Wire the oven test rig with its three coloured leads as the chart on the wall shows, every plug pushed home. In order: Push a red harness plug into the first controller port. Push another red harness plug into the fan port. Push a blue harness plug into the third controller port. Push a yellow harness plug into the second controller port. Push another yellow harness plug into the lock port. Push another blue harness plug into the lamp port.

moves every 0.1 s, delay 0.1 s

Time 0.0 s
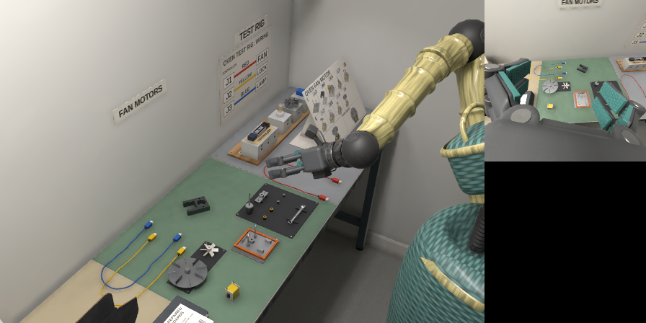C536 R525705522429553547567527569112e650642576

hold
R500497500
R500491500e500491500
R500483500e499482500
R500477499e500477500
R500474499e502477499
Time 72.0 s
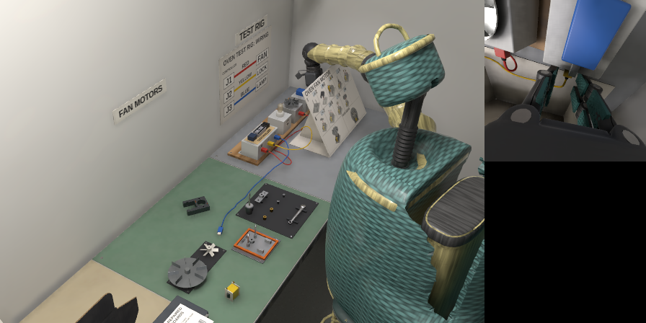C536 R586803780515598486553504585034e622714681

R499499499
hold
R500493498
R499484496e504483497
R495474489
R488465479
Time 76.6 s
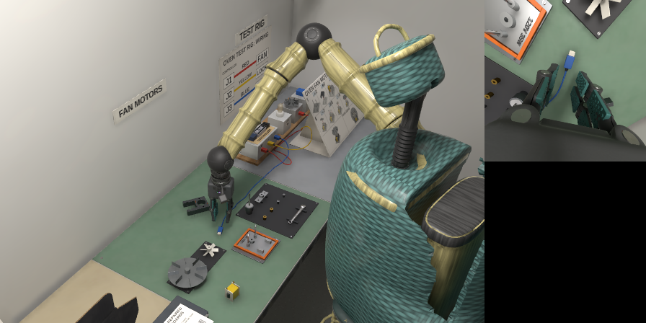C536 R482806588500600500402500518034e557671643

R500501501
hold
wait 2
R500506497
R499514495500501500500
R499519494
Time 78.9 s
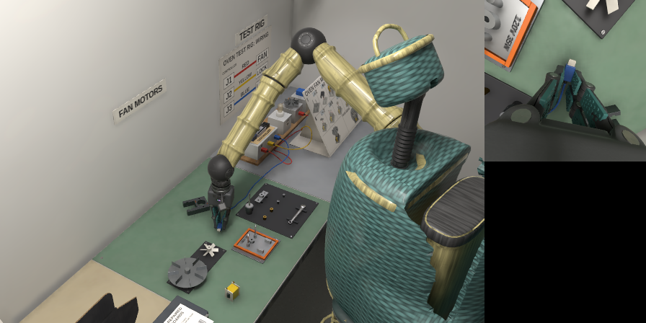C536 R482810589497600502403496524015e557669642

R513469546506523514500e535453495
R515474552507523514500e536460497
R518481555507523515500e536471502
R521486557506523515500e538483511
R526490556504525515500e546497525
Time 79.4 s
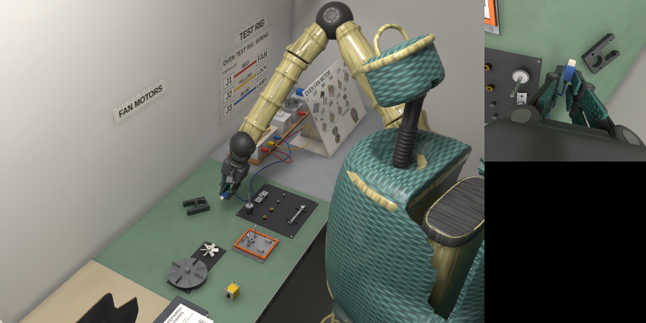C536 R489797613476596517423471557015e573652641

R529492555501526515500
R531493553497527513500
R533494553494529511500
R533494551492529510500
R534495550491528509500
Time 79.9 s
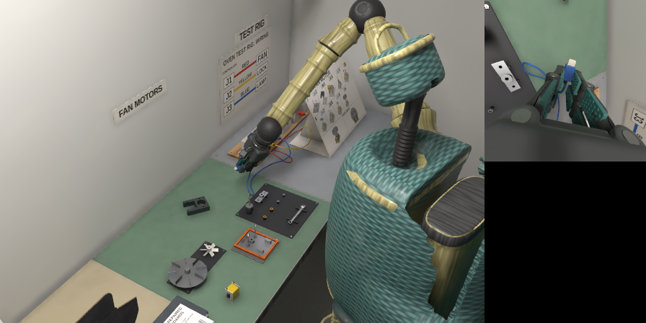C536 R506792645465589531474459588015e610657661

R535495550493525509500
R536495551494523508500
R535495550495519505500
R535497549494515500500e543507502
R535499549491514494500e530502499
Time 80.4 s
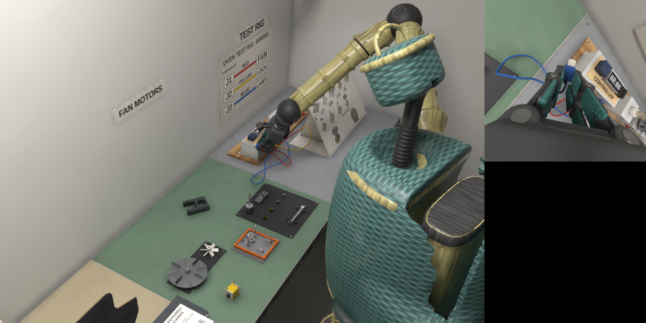C536 R526790674467588533519472594015e641665667

R534501548488515489500e515500499
R532504547486517484500
R528506543485518481500
R525508538486519480500
R524509536487520479500
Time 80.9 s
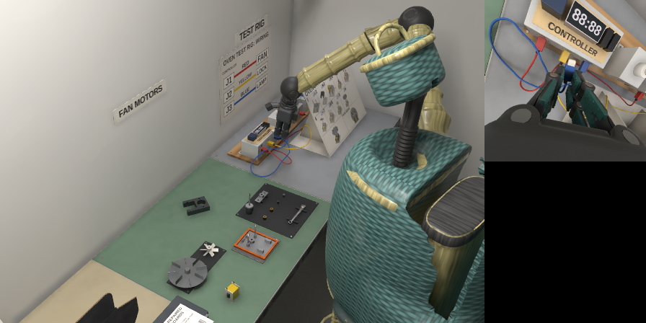C536 R542791697494598518540485590015e642667667

R524512539490521481500
R523514541493521486500
R521517541495520498500
R519517537497518509500
R515515528499512513500
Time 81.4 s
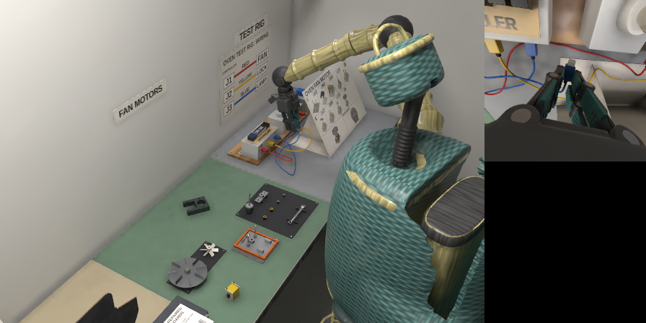C536 R555798719522598496569488571015e631677673

R509512519500506510500
R502507508500502505500
hold
R498498498
hold
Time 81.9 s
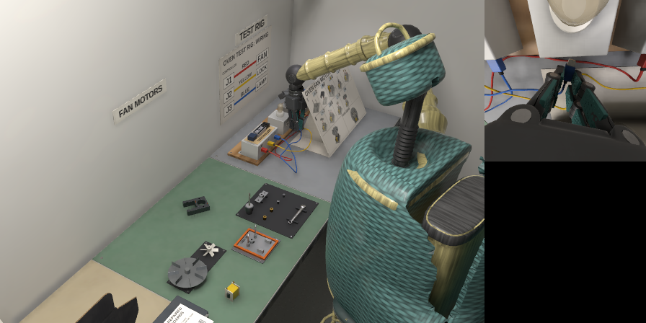C536 R559804729507599492578500562015e641685675

hold
hold
hold
R499499499
hold
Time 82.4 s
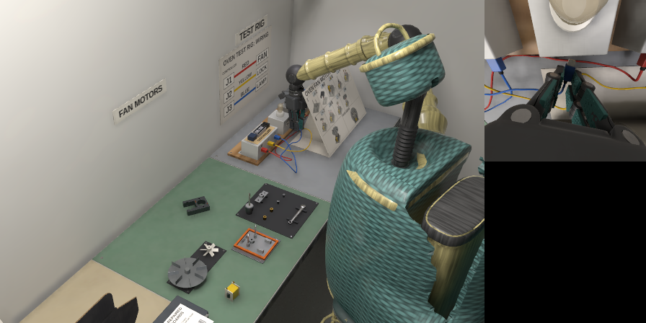C536 R560804729507599492578500563015e641685675

R500500499
hold
hold
hold
hold
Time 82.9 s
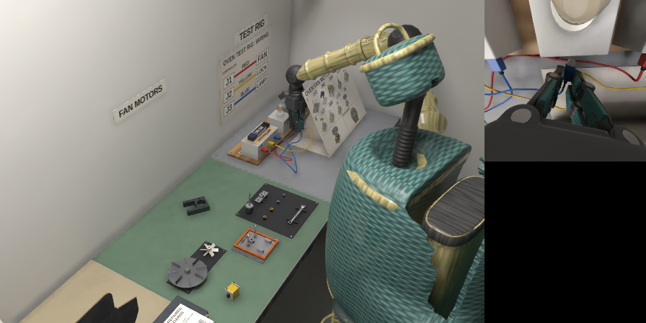C536 R559804729507599492578500563015e641685675

hold
hold
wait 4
R499498498
hold
hold
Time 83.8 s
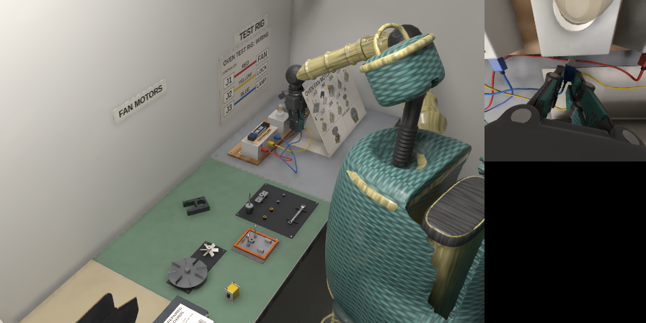C536 R559804728507599492578500563015e641685675

hold
hold
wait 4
R499499502501497501500
R498500504502494502500
R499501505502490502500
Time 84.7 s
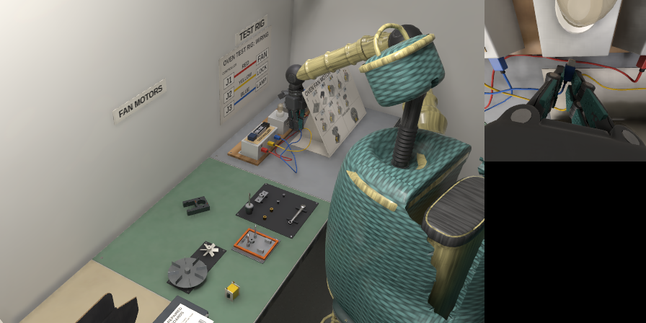C536 R559804729506600493576500565015e641685675

R500501504502487502500
R501501504503486503500
R501500504503486503500
R501500503502488503500
R501501503502491502500
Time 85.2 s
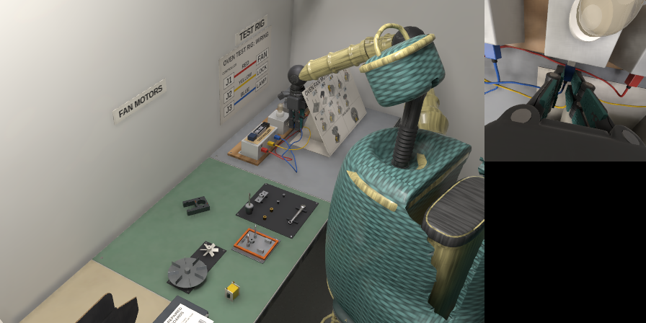C536 R559804732502600498558500581015e645687675

R500501502502495502500
hold
R498500501
R497500502
R495500502
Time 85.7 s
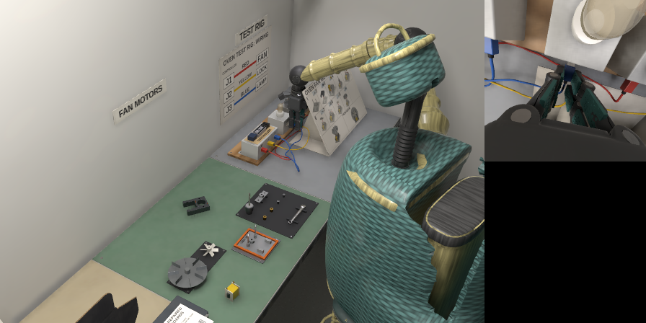C536 R559805733500600500553500585015e647688675

R494499502
R494499503
R493499504
R492499505
R492499504
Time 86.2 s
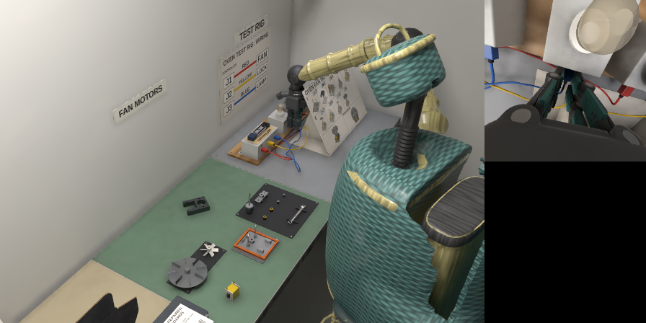C536 R557805734501600500553500585015e644688676

R493500504
hold
R493500504
hold
R493500503
R496500501
R500500499501500502519
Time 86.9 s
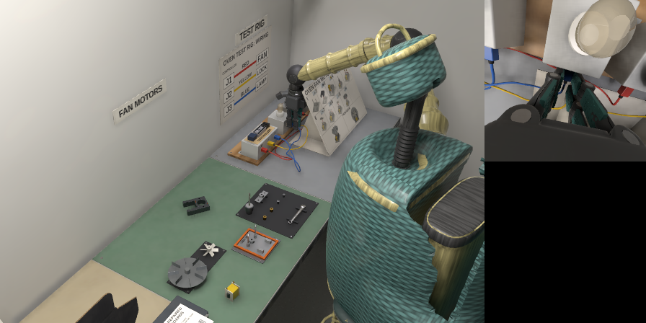C536 R557805734501600500553500585015e643688676

R500500499
R500499499
hold
R502499499
hold
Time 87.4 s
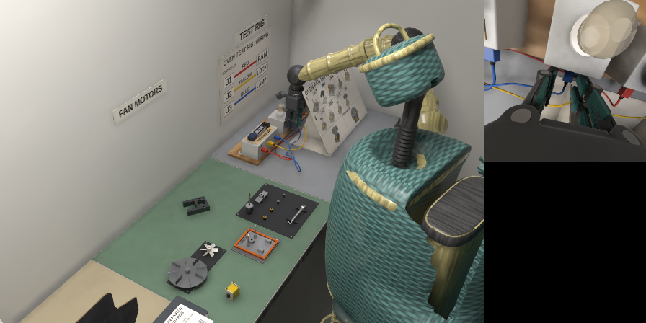C536 R557805734499600500553500585034e645688676

hold
hold
R498499499
R498498499500500499500
R500490499499500498500
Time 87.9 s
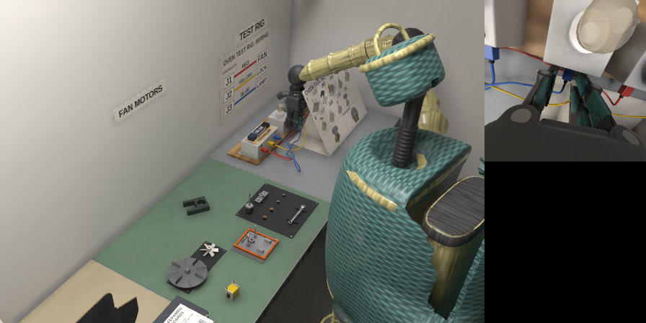C536 R557805733499600500553500585034e646688676

R502479498497500495500
R501470496494500488500
R497464495493500483500
R489455497501500493500
R485449498512499507500e518467486
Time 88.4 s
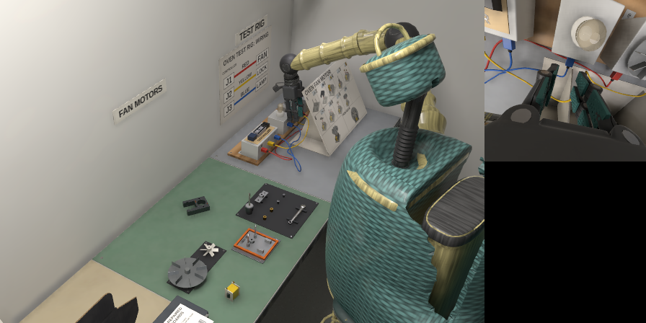C536 R556788733515599495553496585034e638680674

R486445499520499516500
R483446499522499519500
R481448496520499517500
R484450491518499513500
R502466478515499509500
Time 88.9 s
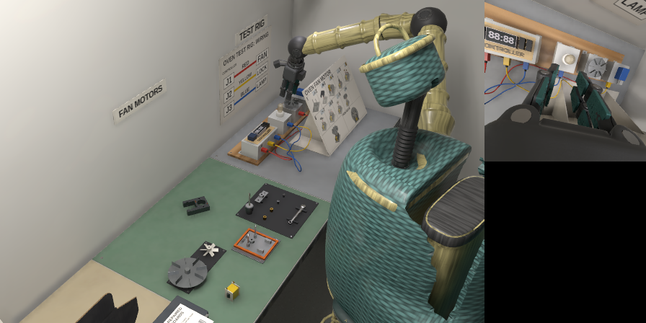C536 R547759731486594531555481582034e657663663

R518485467511500506500
R521496470507500503500
R514498480504500501500
R505500490501500500500
R501500496
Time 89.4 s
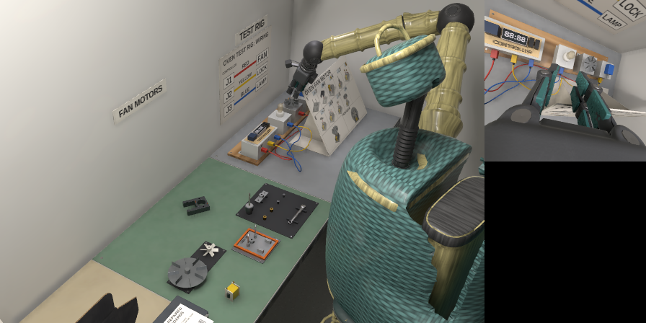C536 R555755718480588543556474579034e671660657

hold
hold
hold
hold
hold
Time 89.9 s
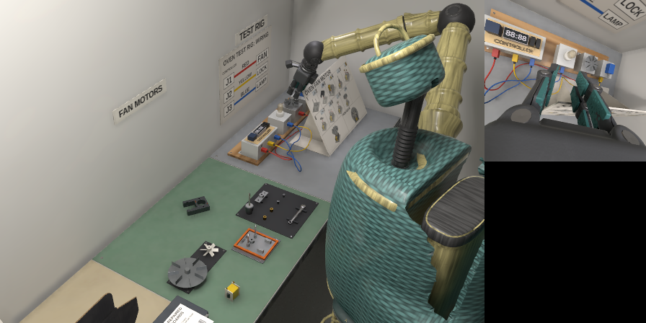C536 R555755718480588543556475579034e672660657

hold
hold
hold
hold
hold
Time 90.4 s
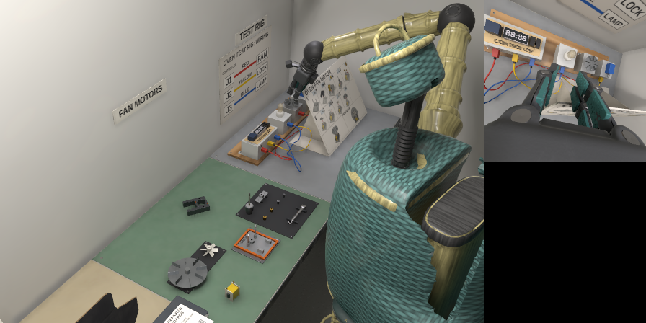C536 R555755718480588542556475579034e672660657

hold
hold
hold
hold
hold
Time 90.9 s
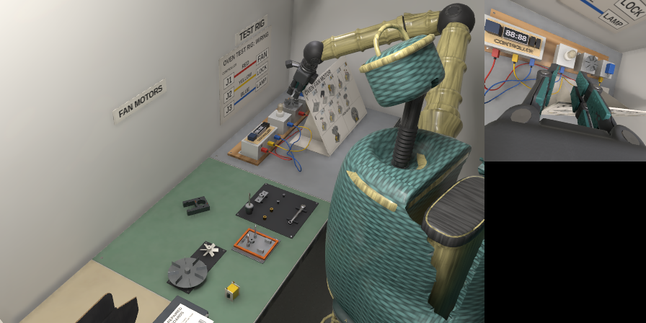C536 R555755718480588542556475579034e672660657

done
